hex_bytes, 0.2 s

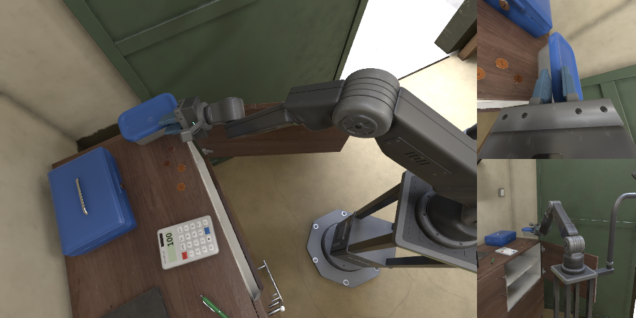R -255 563 349, -98 22 -1, -21 -88 42, 20. Camera 860, -11 91 39, 99 12 0

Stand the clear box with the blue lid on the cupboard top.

85078E9D481982A7F7D0F
